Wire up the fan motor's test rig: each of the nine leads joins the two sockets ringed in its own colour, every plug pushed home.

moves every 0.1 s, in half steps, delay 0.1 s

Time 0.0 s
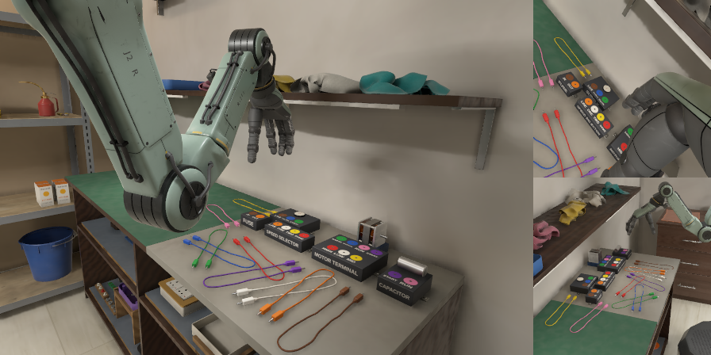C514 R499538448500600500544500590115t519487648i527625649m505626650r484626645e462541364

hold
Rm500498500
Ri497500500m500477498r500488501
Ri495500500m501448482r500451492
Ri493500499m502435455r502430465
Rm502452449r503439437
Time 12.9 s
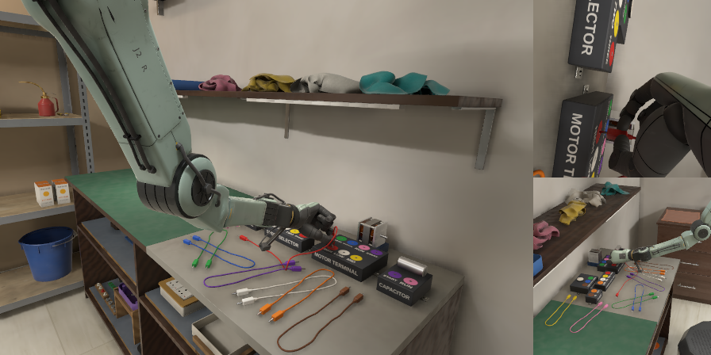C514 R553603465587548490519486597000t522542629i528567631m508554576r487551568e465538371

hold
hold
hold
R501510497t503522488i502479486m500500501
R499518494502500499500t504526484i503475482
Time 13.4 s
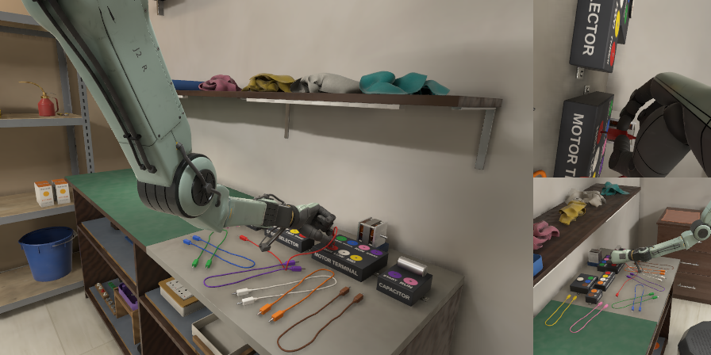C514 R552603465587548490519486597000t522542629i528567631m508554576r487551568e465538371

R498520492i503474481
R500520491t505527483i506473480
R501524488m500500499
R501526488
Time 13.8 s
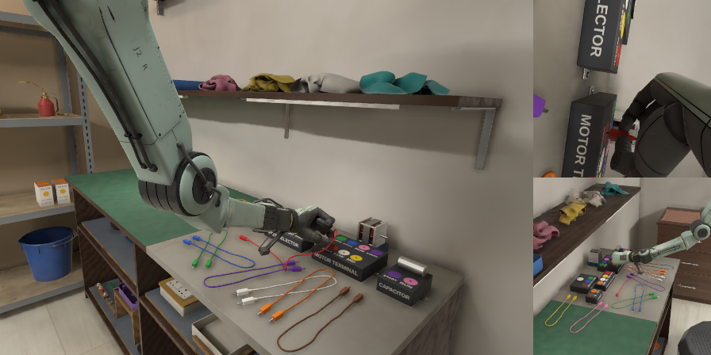C514 R552605464587548491519485597000t520543628i525568632m508554576r487551568e465538372

R500526487
R499524485
hold
hold
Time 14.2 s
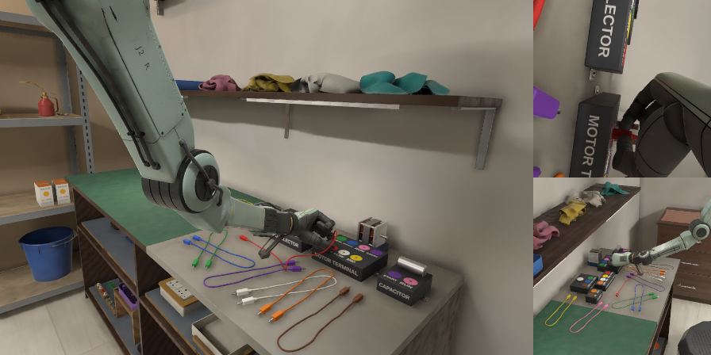C514 R552607464588547491519484597000t519545628i524569633m508554576r487551568e466537373

hold
R501512493t507523486i506473480m500500501
R500504500t506514493i504483489m500499506r500498505
R500502500498500501500t504503499i501495496m500498509r500499506
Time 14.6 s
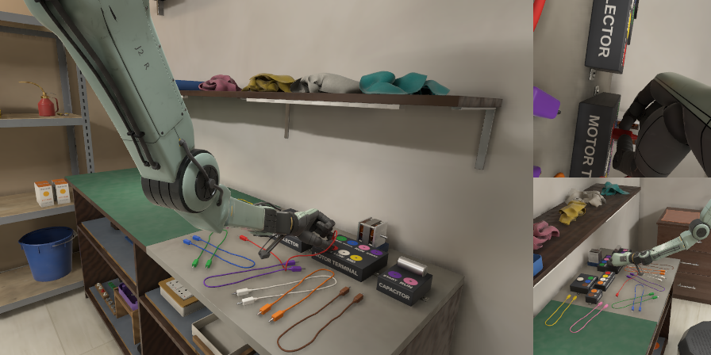C514 R552607464587548491519484597000t519545628i524569633m508554576r487551568e466537373

R497498499t503500501i500500498m500500508r500497509
R482488496t504496501i500503498m500500505r500498508
R461476493t503492501i499507498m500500503r500499506
R445472483498496501500t502491500i500508497m500500503
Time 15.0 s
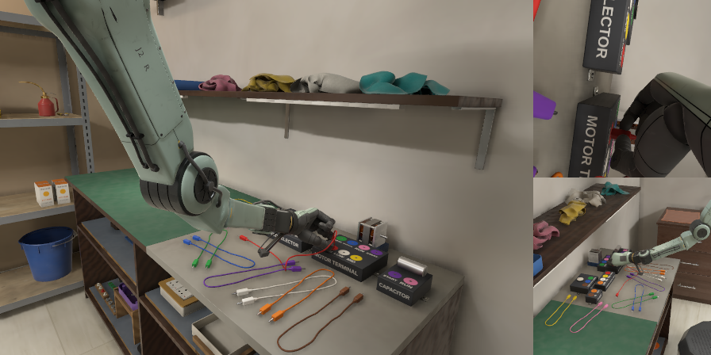C514 R551606464587548490519485597000t522543629i524572632m508553585r487548577e465538371

R435476472496490502500t500494500i500505499m500500503
R434484466495486503500t499498500i500501500m500500503
R434496462490480507500
R433504455488476508500
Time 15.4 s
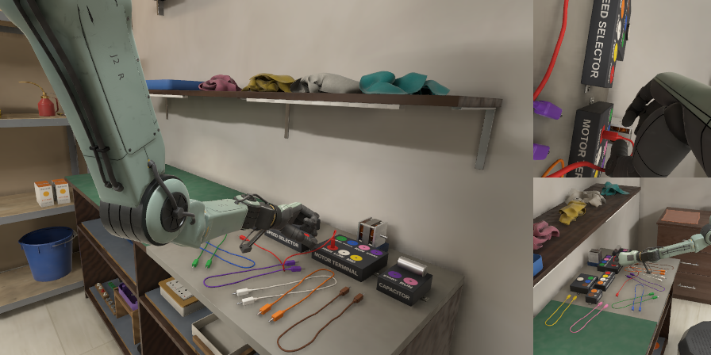C514 R537601459587550495513488598011t523535629i524578630m508552588r487548580e456545356

R434514453488472508500
R436524449489472510500
R447532457491478509500
R462542470494486505500
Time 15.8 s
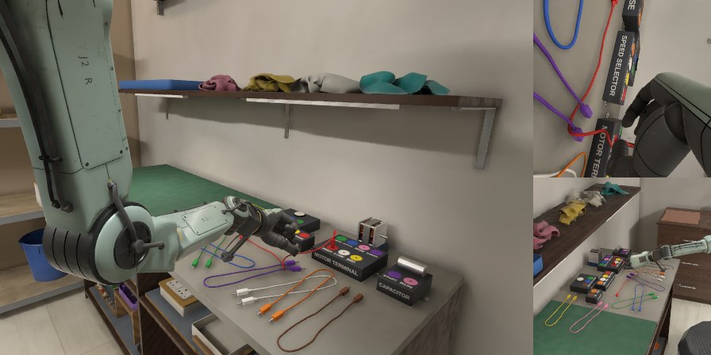C514 R522605449583556507493497600010t522536629i524577630m508552589r487548580e448548338

R480536483496492502500
hold
hold
hold
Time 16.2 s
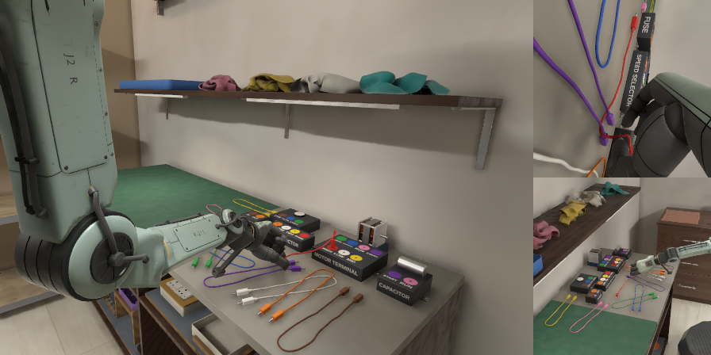C514 R517611445581558512486500599010t522536629i524577630m508552589r487548580e446549333

R502498495t500499500i500501501
R502496490t500498500i500502500
R501496488t500494500i499505500
R502496490t500491501i499508500
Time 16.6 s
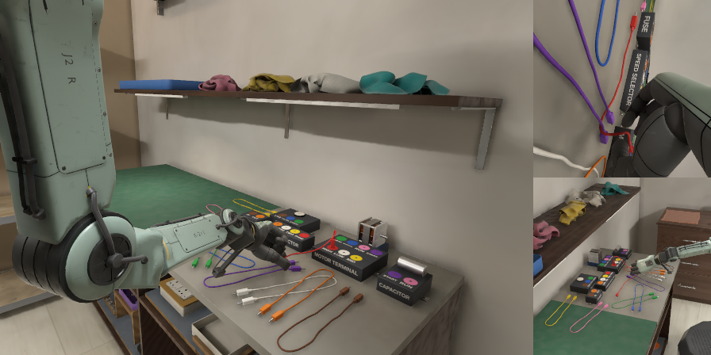C514 R517611444581558511486500599011t522535629i524578631m508552589r487548580e446549332

Rt500489501i499510500
Rt498489505i498510505
R499500498t497490510i497508509
Rt496494509i497508510
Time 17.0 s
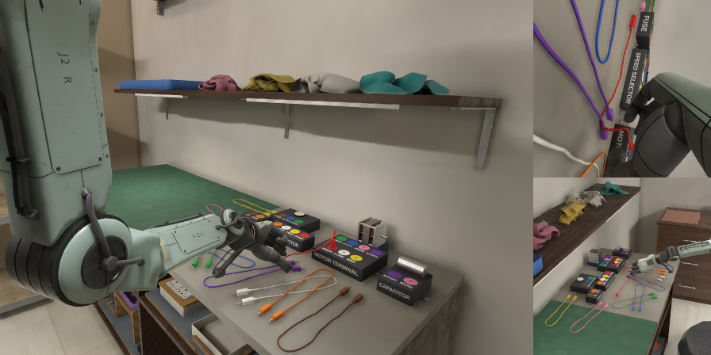C514 R517610443581558511486499599028t522523631i522589632m508552589r487548580e445549331

R500500500
Rt498499502
R501498502t502501497i501498497
R501486506499496503500t504506489i502494491
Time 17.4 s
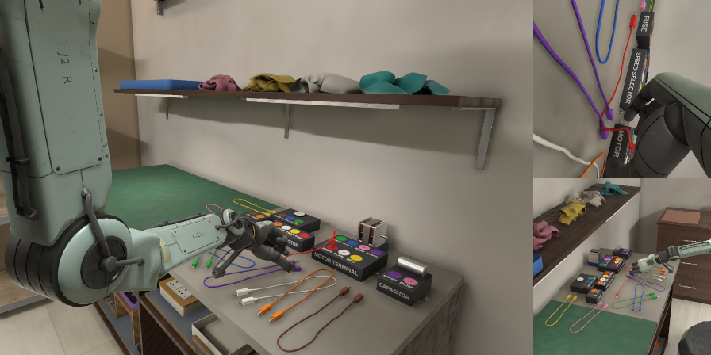C514 R517610443581558511486500599039t518517640i519597642m508552589r487548580e445549331

R500474513497492508500t504510489i503491489
R504472525497490508500t502511493i502491493
R509478536497488508500t501509498i502490497
R512488546498486510500t500506500i501490500
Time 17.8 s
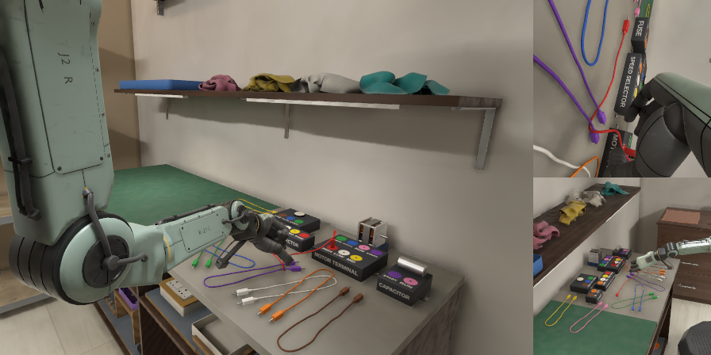C514 R517606446578561514481500598025t522526629i522588631m508552589r487548580e446549332

R513498549498484510500i500495500
R516504550498484510500t500501500i500496500
R518508549496486511500
R516512546499490507500t500501500
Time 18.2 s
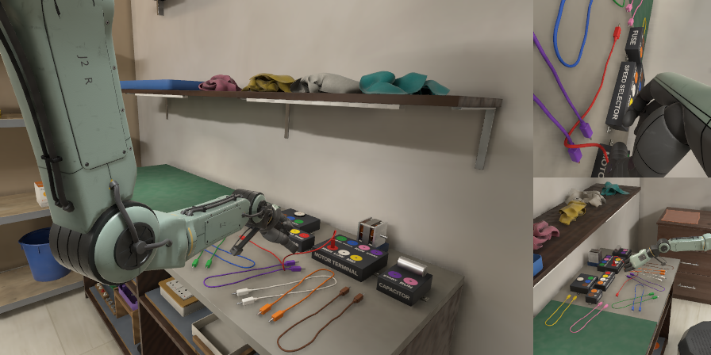C514 R520605457571567522470500595014t522532629i523579631m508552589r487548580e451548342

R514518538500494504500t500503500
R513526525t501504498i501495498m500500499r500500499
R512528514t500500499i500499500m500501500r500499500
R511526499t500501499i500498499r500500499
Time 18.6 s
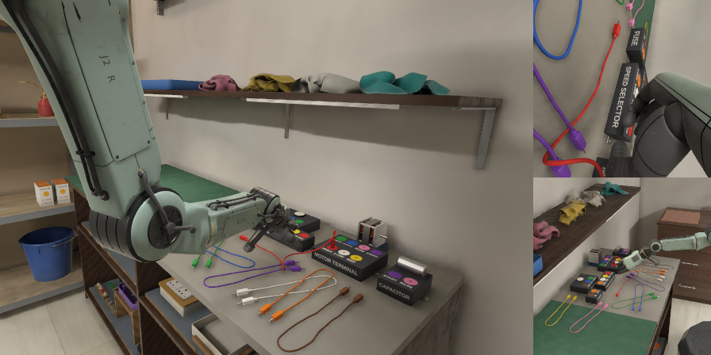C514 R523609466567570525465500594011t522535629i523577630m508552589r487548580e457546351

R512518487t500500501i500502501m500500501r500500501
R510510479
R508506476
R509504473
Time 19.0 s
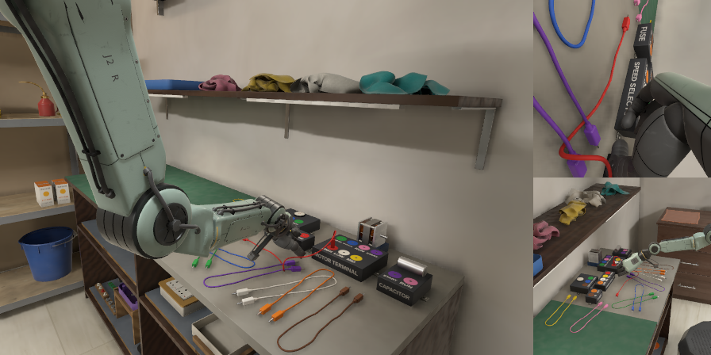C514 R526614464567570525465500594010t522535629i524576630m508552590r487548580e458546352

R508502476
R506500486
hold
hold
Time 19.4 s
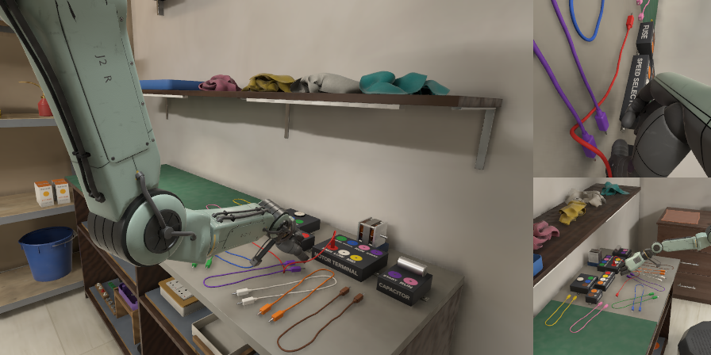C514 R527614459567570525465500594010t522536629i524577630m508552590r487548580e457546349

hold
R500514500
R501526502500502500500
R501524502
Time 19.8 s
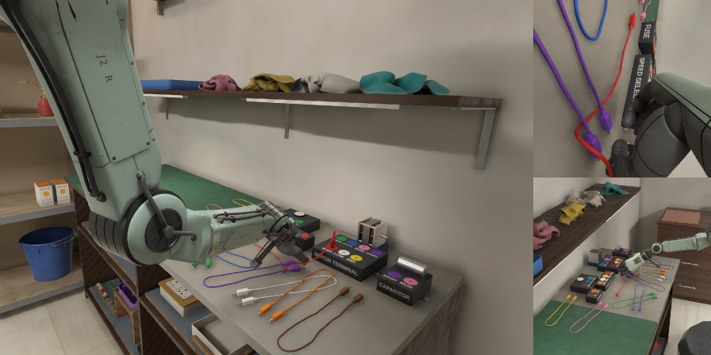C514 R527616459567570525466500594010t522536629i524577630m508552590r487548580e458546349

R498516501
R489510496
R481502494
R478502491
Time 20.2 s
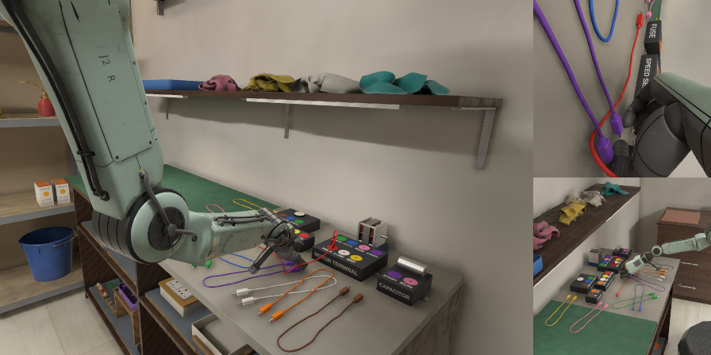C514 R526619459567570524466500594010t522535629i524577630m508552590r487548580e458546350

R478502491
R479502493
R480502492t501502500i500498500
R487504493t501503499i500498499m500500499r500500499
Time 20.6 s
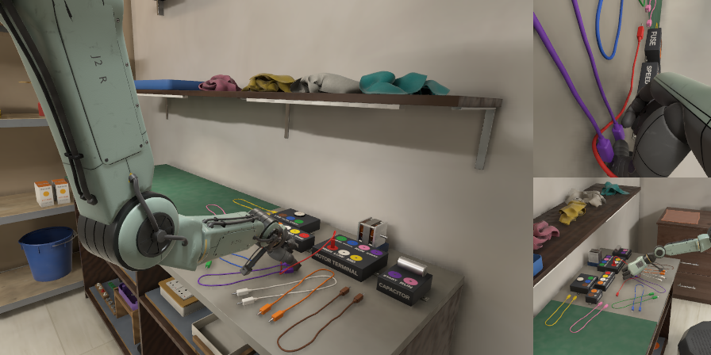C514 R522619457567570524466500594010t521536629i524577630m508552590r487548580e455547347

R495506498t501506498i500495498m500500496r500500496
Rt502508497i501493497
Rt503509497i502492497m500500496r500500496
Rt502507497m500500496r500500497
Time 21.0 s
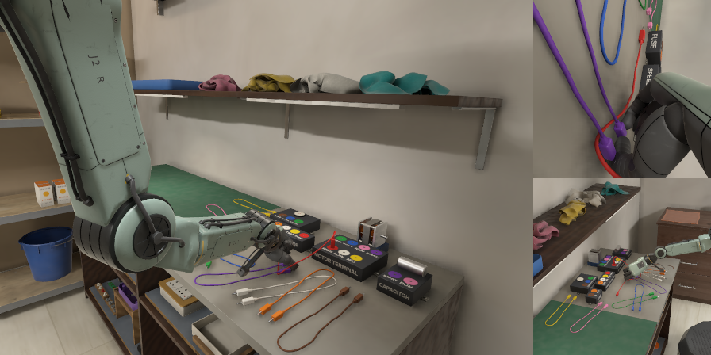C514 R520620457567570524466500594001t521542627i524571628m508552586r487548577e454547346

Rt502506498i501495498m500500496r500500497
Rt501506498i500494498m500500496r500500497
Rm500500496r500501497
Rt501506498i501492498m500500496r500501497
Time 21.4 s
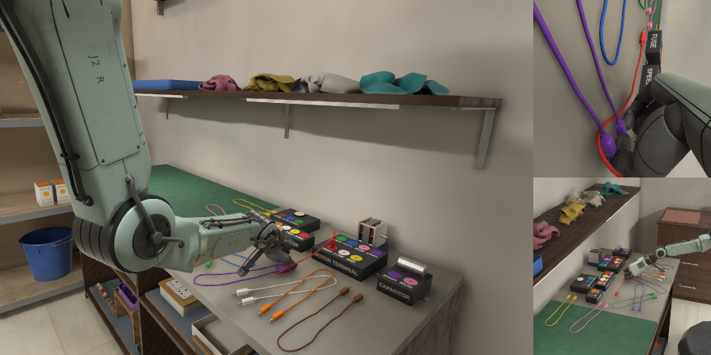C514 R520620457567570524466500594000t522544626i524571629m508552581r487548573e454547346

Rt501507498m500500496r500501497
Rm500501497r500501497
hold
Rt502508497i502491496m500501499r500501498
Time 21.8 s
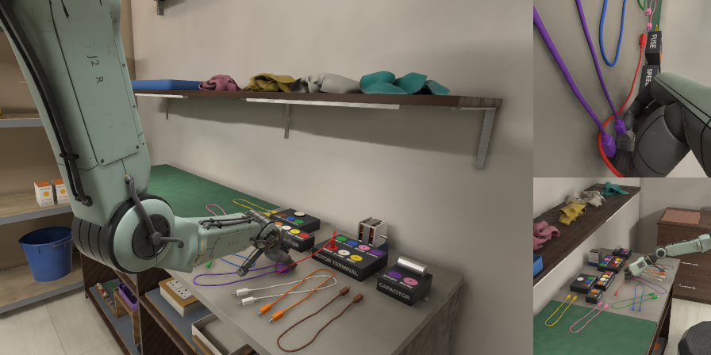C514 R520620457567570524466500594000t522544627i524570629m508553577r487550569e454547346

hold
hold
R509474496502508504500t502510496i502490495r500501499
R517444494508516507500t502512495i502488494
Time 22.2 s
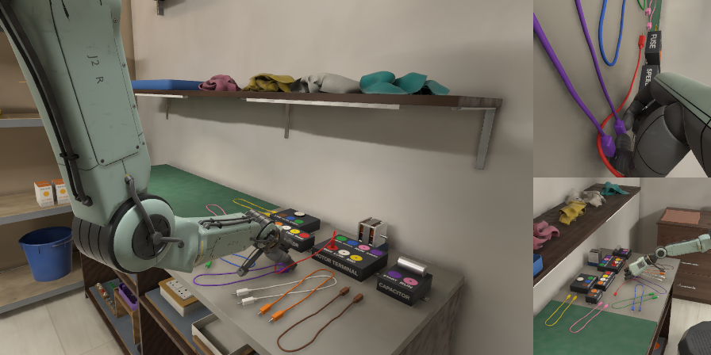C514 R520619456567570524467500594000t522544627i525570630m508554576r487551568e454547346

R526434494516524510500
R530446489521532514500t502513494i502487493
R534452487521536516500
R535460489521536516500
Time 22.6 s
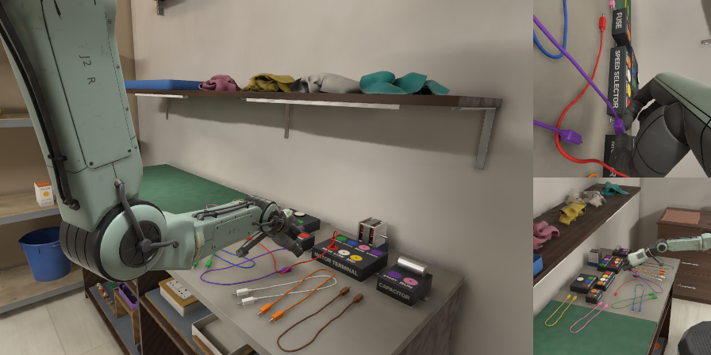C514 R526606454564574520487485598000t523545627i526570630m508554576r487552567e452548342

R533468490521536516500
R532472488521536516500
R531474487521536514500
R533476486521536514500
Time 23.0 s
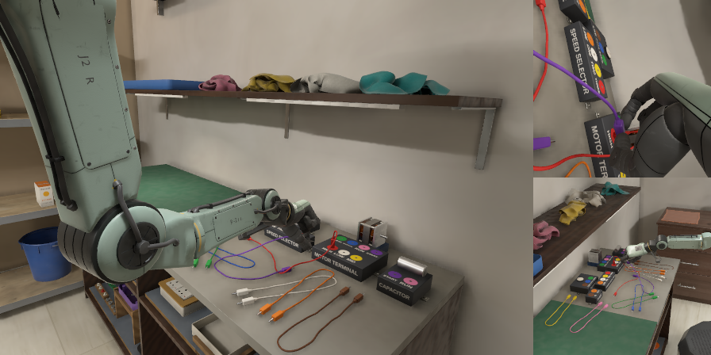C514 R533599451559579515517469594000t523545627i527570630m508554576r487552567e452548341

R534476487523536515500
R535478489523536515500
R537480488524540517500
R538480486525542519500
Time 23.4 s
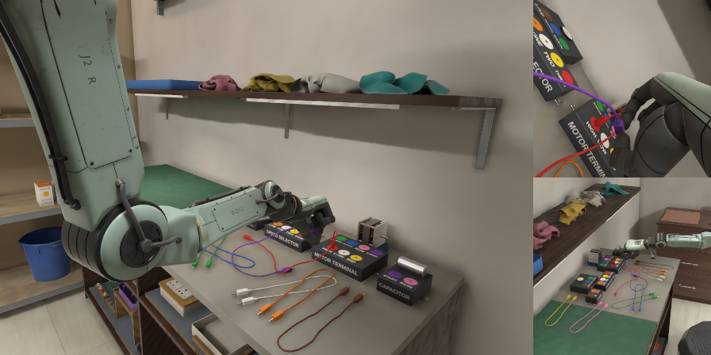C514 R541595448553584514546458579000t523545627i527570630m508554576r487552567e453548342

R539480485526546521500
R545480482530552523500
R550482479533556526500
R555484479535556525500
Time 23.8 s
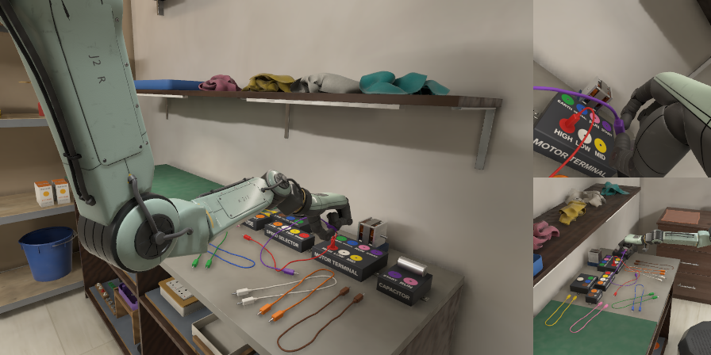C514 R550590445543589515577455546000t523545627i527570630m508554576r487552567e456547346

R554486478535558525500
R554490478534558528500
R555492477534558528500
R557496476533558526500
